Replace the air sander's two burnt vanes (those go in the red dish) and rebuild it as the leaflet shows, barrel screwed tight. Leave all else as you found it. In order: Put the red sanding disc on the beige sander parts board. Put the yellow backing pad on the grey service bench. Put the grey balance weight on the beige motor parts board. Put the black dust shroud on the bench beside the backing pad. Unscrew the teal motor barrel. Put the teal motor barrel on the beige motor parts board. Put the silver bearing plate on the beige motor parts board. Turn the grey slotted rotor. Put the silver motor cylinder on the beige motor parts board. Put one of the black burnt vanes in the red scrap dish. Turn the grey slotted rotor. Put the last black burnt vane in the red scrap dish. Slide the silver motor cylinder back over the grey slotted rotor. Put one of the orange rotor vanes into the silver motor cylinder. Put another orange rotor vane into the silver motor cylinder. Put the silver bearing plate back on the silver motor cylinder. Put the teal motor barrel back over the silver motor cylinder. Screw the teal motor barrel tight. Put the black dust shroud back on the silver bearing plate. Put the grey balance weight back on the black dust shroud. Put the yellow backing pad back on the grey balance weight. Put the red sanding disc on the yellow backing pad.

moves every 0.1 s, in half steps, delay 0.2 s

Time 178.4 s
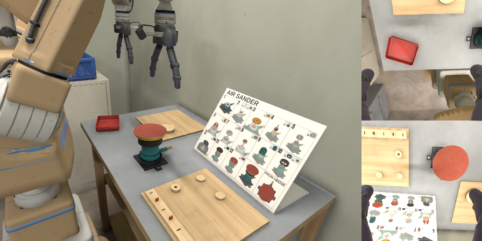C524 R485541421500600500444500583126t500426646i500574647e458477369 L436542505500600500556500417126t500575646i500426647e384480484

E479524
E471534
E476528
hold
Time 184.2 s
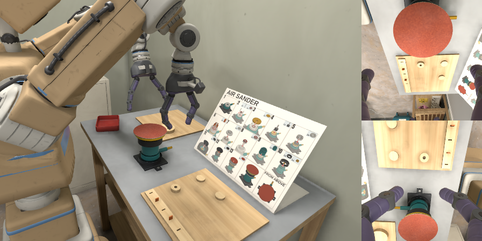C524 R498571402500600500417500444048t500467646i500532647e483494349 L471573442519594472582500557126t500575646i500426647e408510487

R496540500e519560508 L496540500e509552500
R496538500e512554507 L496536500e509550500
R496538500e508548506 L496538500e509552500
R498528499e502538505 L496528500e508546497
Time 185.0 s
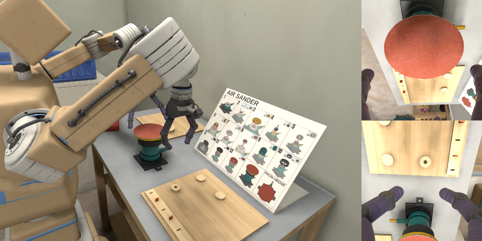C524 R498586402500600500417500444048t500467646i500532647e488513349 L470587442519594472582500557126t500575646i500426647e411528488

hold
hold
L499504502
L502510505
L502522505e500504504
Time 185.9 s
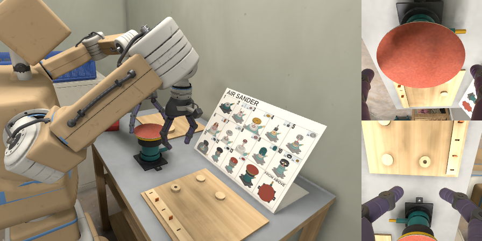C524 R498586402500600500417500444048t500467646i500532647e488513349 L471594442519594472582500557126t500575646i500426647e411530490

L497504501
hold
Lt500498500i500502500
Lt500495500i500505500
Lt500495500i500505500
Lt500495500i500504500
Lt500496500i500499500
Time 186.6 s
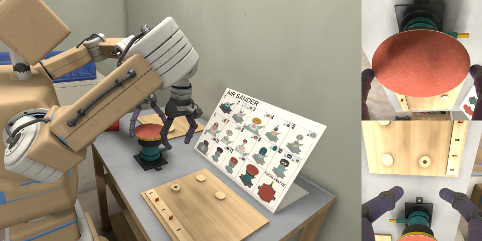C524 R498586402500600500417500444048t500467646i500532647e488513349 L471596443519594472582500557124t500570646i500430647e411531491

Lt500499501i500505502
Lt500497502i500509503
L496488503
L497474505500498500500t500496501i500508502e490474493
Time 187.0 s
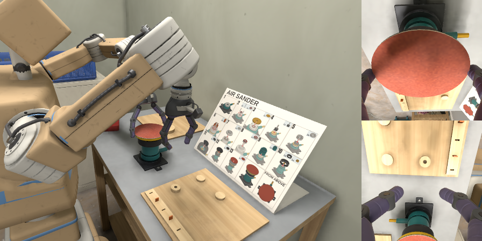C524 R498586402500600500417500444048t500467646i500532647e488513349 L471596443519594472582500557122t500569646i500431647e411531491

L502468530500494500500e482470500
L509472564500488500500i500506501
L516484590500482500500t500495501
L516494603500480500500
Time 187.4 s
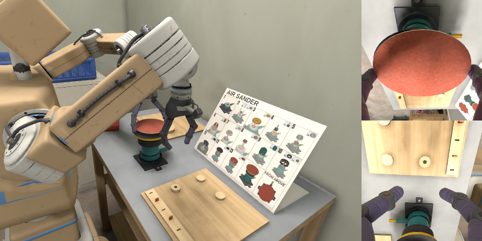C524 R498586402500600500417500444048t500467646i500532647e488513349 L473591452521594473579500562121t500570646i500432647e408526492

L516502608501480498500
L517510606501480498500
L518520604502480501500
L517528601502480501500
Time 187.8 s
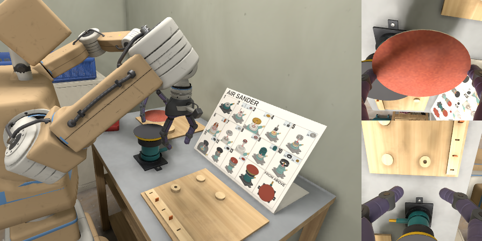C524 R498586402500600500417500444048t500467646i500532647e488513349 L477593475525594476568501573121t500569646i500432647e405527498

L517538597501480498500
L516550594501478498500
L513564583503478499500
L510576566503480499500
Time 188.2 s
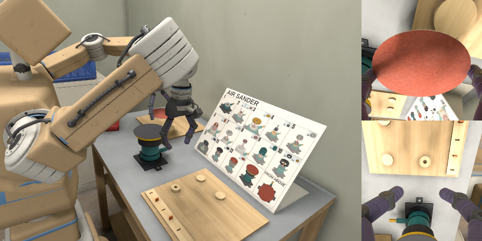C524 R498586402500600500417500444048t500467646i500532647e488513349 L481601494527594479558501581121t500569646i500432647e406534500

L506582548503482499500
L502578526501484498500
L499562511501488498500
L497540501501494498500
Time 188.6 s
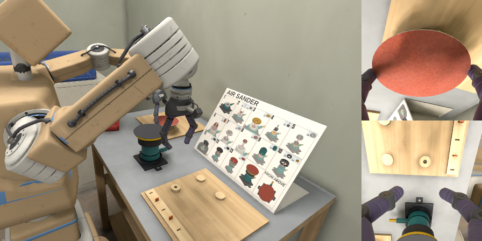C524 R498586402500600500417500444048t500467646i500532647e488513349 L483618506530594484547501588121t500569646i500432647e408544504

L497518496
L497504496
hold
hold
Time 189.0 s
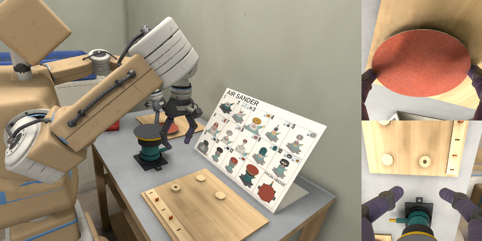C524 R498586402500600500417500444048t500467646i500532647e488513349 L483623506531594485545500589121t500569646i500432647e407548505

hold
hold
hold
L497496496
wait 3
Lt500498501i500504501
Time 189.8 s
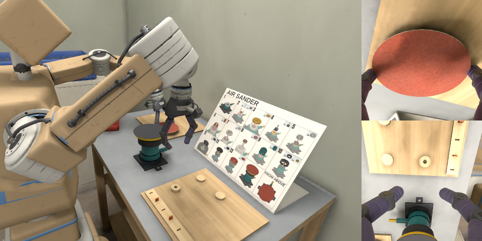C524 R498586402500600500417500444048t500467646i500532647e488513349 L483623506531594485545500589121t500569646i500432647e408548505

Lt500499500i500501500
Lt500501500i500498500
Lt500503500i500496500
Lt500504500i500496500
Lt500504500
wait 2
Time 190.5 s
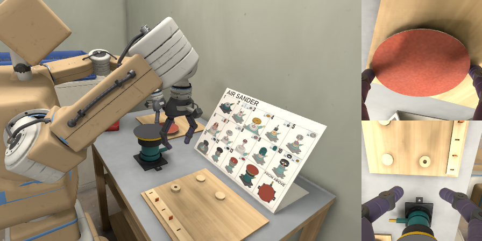C524 R498586402500600500417500444048t500467646i500532647e488513349 L483623506531594485545500589126t500574646i500426646e408548505

L496494498
L496478498
L496458495500502500500
L493432487500510500500
L492414476500516500500
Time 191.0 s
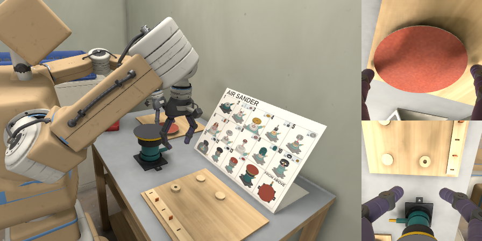C524 R498586402500600500417500444048t500467646i500532647e488513349 L483619505531594485545500589126t500575646i500426646e407545504

L487410455500518500500
L483416437500520500500
L482428423499520502500
L479440410499520502500
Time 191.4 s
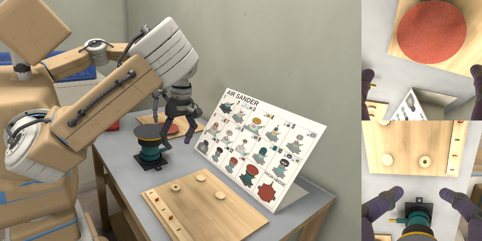C524 R498586402500600500417500444048t500467646i500532647e488513349 L482601497529594481556499583126t500575646i500426646e406534501

L479452403500520500500e495464479
L477464398500520500500e498468478
L477474398499520502500e504478475
L476480395497522501500
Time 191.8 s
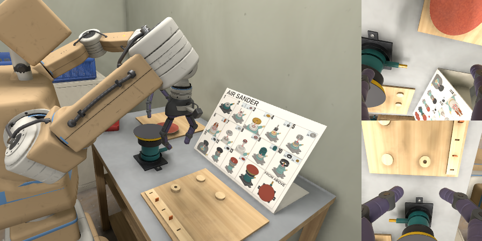C524 R498586402500600500417500444048t500467646i500532647e488513349 L478590477526594478568499574126t500575646i500426646e404526497

L475488392497522501500
L477498398499520502500
L479508403499518502500
L481518420498516499500
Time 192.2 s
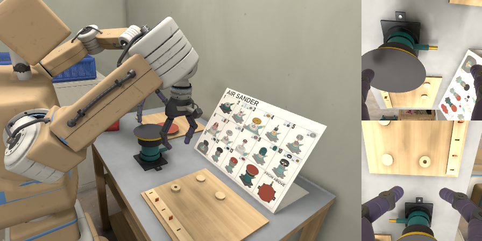C524 R498586402500600500417500444048t500467646i500532647e488513349 L474588454521594474578499562126t500575646i500426646e407523491

L488530451498510499500
L493536478498506499500
L496532495
L497524501
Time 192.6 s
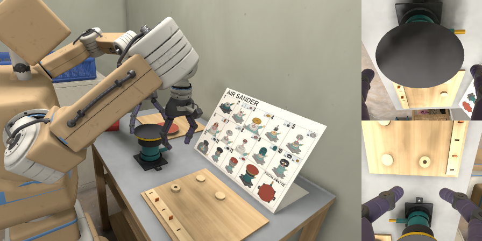C524 R498586402500600500417500444048t500467646i500532647e488513349 L471594442519594472583500556126t500575646i500426646e410527489

hold
hold
hold
hold
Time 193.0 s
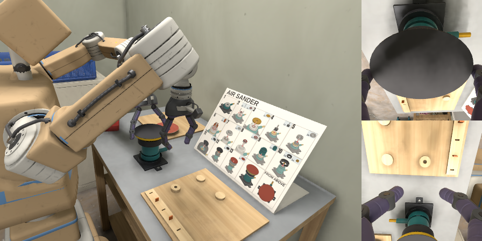C524 R498586402500600500417500444048t500467646i500532647e488513349 L472598442519594472583500555126t500575646i500426646e411529490

hold
hold
L496498503
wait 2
L497498501
hold
Lt500495500i500506500
hold
Lt500495500i500505500
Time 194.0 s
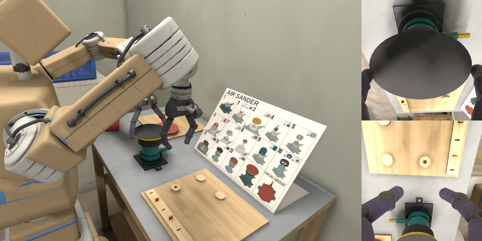C524 R498586402500600500417500444048t500467646i500532647e488513349 L472598442519594472583500555126t500575646i500427646e411529490

Lt500496500i500498500
Lt500490503i500518504
Lt500473505i500546503
Lt500456502i500571492
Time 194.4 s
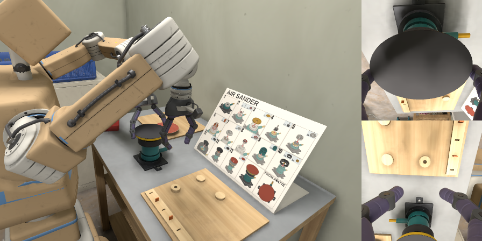C524 R498586402500600500417500444048t500467646i500532647e488513349 L472598442519594472583500555123t500569646i500429646e411529490

Lt500453501i500572490
Lt500451499i500570489
hold
hold
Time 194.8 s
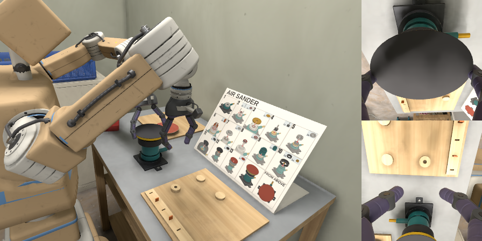C524 R498586402500600500417500444048t500467646i500532647e488513349 L472598442519594472583500555115t500568647i500436647e411529490

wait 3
L496494500
L496482500
L495466502
L487448507
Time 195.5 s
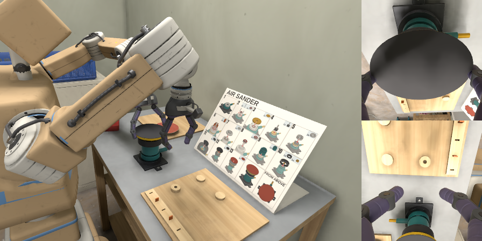C524 R498586402500600500417500444048t500467646i500532647e488513349 L471598442519594472583500555115t500568647i500436647e411529490

L470452518
L444464538
R494498508 L422484554
R483498523e491492522 L411502562
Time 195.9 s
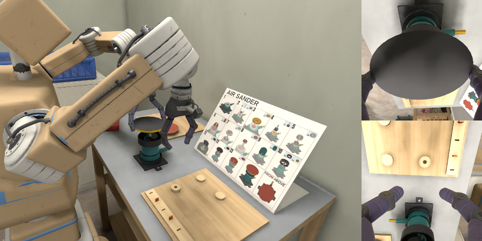C524 R498586402500600500417500444048t500467646i500532647e488513349 L467589445520594472583499555115t500568647i500436647e405524495

R471496541e478482538 L412520560
R460496563e463476557 L415536555
R449496580e454478575 L420552553e438534562
R445498588e456490583 L429566549
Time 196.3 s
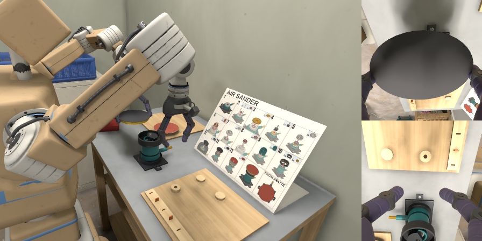C524 R494586408500600500417500444048t500467646i500532647e483510356 L450591457520594472583499556115t500568647i500436647e390528512

R445500588 L441576539
R447506588 L457586527
R448512586 L468592517
R452524579 L481586510
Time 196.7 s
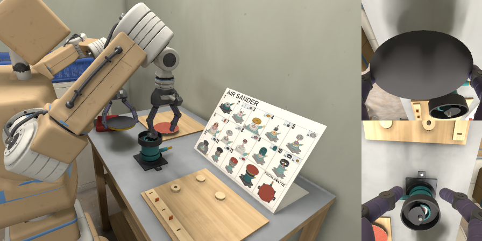C524 R482586427500600499417499444048t500467646i500532647e473509374 L436606467520594471583499555115t500568647i500436647e380538522

R460534563 L491568504
R479536532503502499500 L496544500502500501500
R491530509 L499524497
R496514498 L500508496
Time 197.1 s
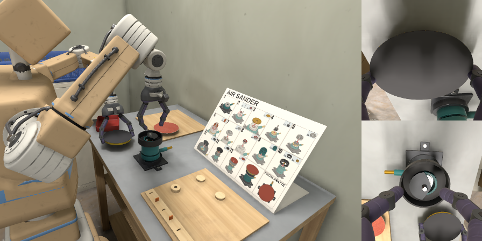C524 R473592443500600499417499444048t500467646i500532647e467515387 L432624470519594471583500555115t500568647i500436647e380548524

hold
R499498497
hold
hold
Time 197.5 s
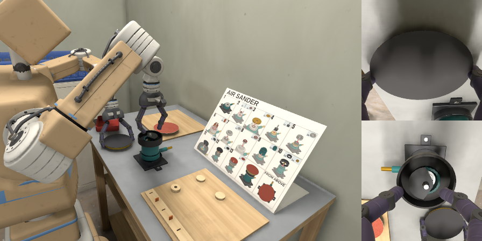C524 R472595444500600500417500444048t500467646i500532647e468516388 L432626469519594472583500555115t500568647i500436647e380549524

hold
R501498494 L502496496
R502498492 L503496495
hold
hold
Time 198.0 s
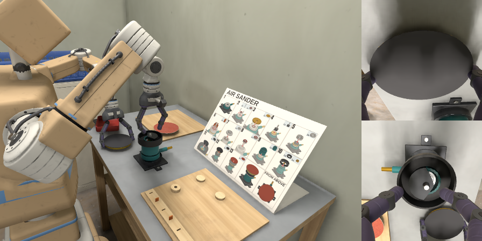C524 R473595443500600500417500444048t500467646i500532647e469516387 L433626469519594472583500555115t500568647i500436647e381549524

hold
R499510497 Lt500454500i500564492
R501524498 Lt500462502i500553497
R502528496 Lt500470503i500542501
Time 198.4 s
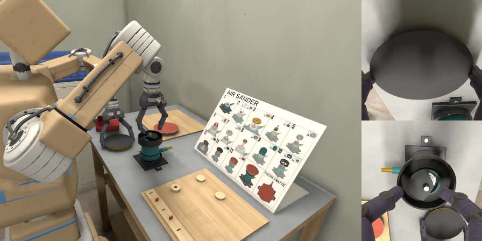C524 R473596443500600500417500444048t500467646i500532647e469517387 L433626469519594472583500555115t500568646i500436647e381549524

R502526496 Lt500474504i500536502
R497518496 Lt500477504i500532503
Rt500504501i500495500 Lt500479504i500529503
Lt500480504i500526503
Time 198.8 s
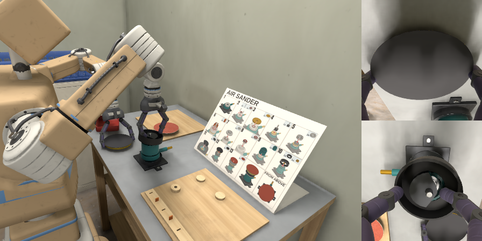C524 R474600444501600501417502445048t500467645i500532647e471519387 L433626469519594472583500555117t500569646i500436647e381549524

R497514494496500503500i500495500 Lt500481504i500524503
Rt500504501i500499500 Lt500482504i500523503
Li500522503
Ri500501500 Lt500483503i500521503
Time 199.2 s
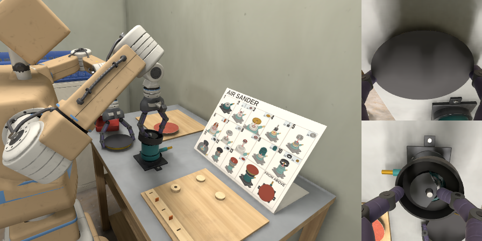C524 R474600444502600501417503445043t500468646i500528647e471518388 L433626469519594472583500555117t500570646i500436647e381549524

Rt500505500
hold
hold
Rt500503500i500494499
Rt500506499i500490498 Li500521503
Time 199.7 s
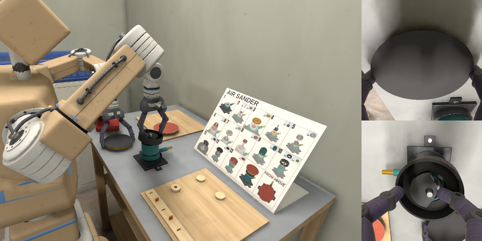C524 R474600444502600502417503445043t500468646i500528647e471518387 L433626469519594472583500555117t500569646i500435647e381549524

hold
hold
R497514494
Lt500492502i500511502
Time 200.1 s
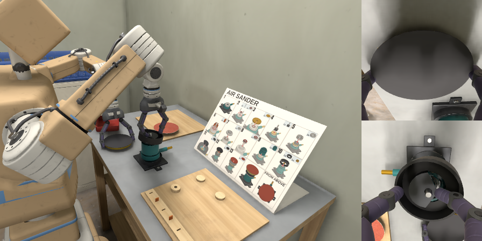C524 R474600444502600501417502445041t500467645i500525646e471518388 L433626469519594472583500555117t500569646i500435646e381549524

Lt500501500i500500501
Lt500502500i500498500
Lt500504500i500497500
Lt500505500i500493500
Li500493500
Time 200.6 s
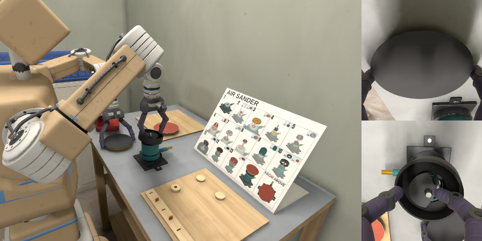C524 R474600444502600501417502445041t500467645i500525646e471519388 L433626469519594472583500555124t500572646i500432646e381549524

Lt500501500i500496500
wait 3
R495508493
R495496493
R497482494
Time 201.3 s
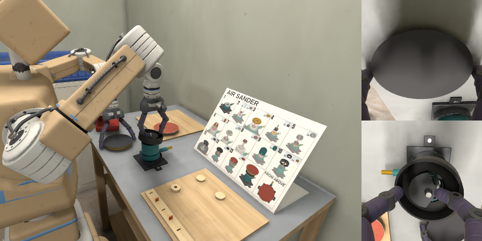C524 R474600444502600501417502445041t500467645i500525646e471519388 L433626469519594472583500555126t500575646i500426646e381549524

R499468493t500507499i500495498
R515464485t500506499i500493498 L497488496
R535470471t500506499i500493498 L499476497
R531484476t500502502i500500503 L500480496
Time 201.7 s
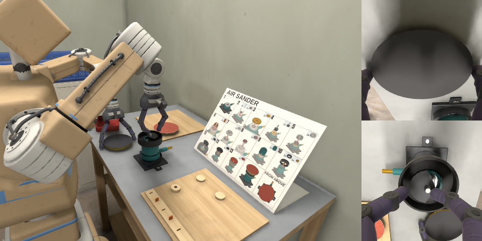C524 R475595443501600500417500445025t500476644i500517644e469516386 L433625469519594472583500555126t500575646i500426646e381549524

R511496488t500501502i500501503
Rt500501502i500501503 L498496499
Rt500504500i500496500
Rt500505500i500495500 L499498497
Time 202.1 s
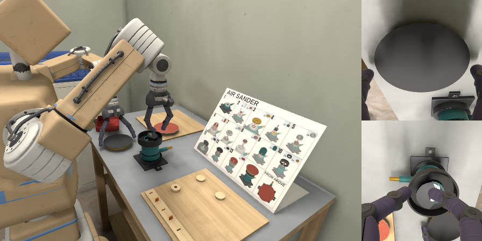C524 R479593440500600500417500445021t500479646i500516647e471515384 L433623469519594472583500555126t500575646i500426646e381547524

Rt500505500i500495500
Rt500505500i500495500 L499496497
Rt500505500i500495500
Rt500505500i500495500
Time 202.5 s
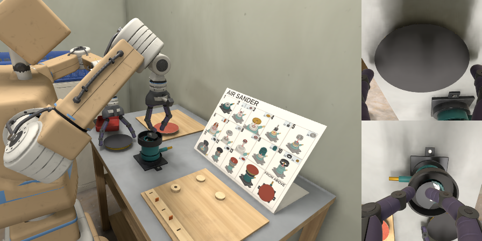C524 R479593440500600500417500445010t500484646i500511647e471515384 L433623469519594472583500555126t500575646i500426646e381547524

Rt500505500i500495500
Rt500498500i500504500
R496498498t500485500i500519500
R490498502t500478500i500525500
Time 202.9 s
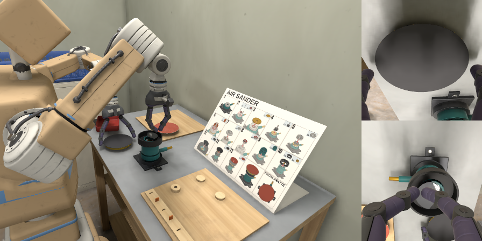C524 R479593440500600500417500445000t500489646i500507647e471515384 L433622469519594472583500555126t500575646i500426646e380547524

R489498503i500521500
R489498503
R489500503
R489502503
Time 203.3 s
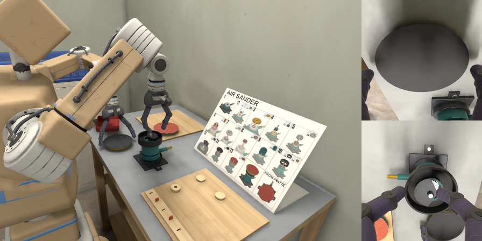C524 R476593441500600500417500445046t500468646i500531647e470515385 L433622469519594472583500555126t500575646i500426646e380547524

R489502503
R489504503
R490506502 L499498497
R490506502
